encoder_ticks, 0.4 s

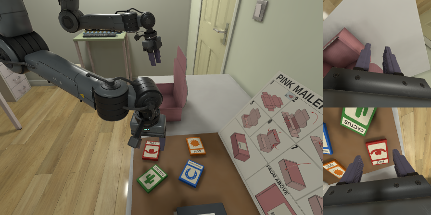R joints -12 -9 31 97 -48 -82 -62, 313 -302 71, 3 14 -99, -97 23 0, 68. L joints -16 4 -12 112 14 -86 -49, 370 204 156, 17 -1 -98, 72 68 12, 30. Torso joints 726. Base. Camera 308 -689 495, 9 81 -58, 99 -10 0
1914,1941,2403,3150,1499,1115,1348,68,1870,2094,1915,3324,2211,1069,1493,30,726,0,0,2048

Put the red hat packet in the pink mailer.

1900,2029,2286,3050,1592,1223,1375,62,1870,2094,1915,3323,2211,1069,1493,30,726,0,0,2048
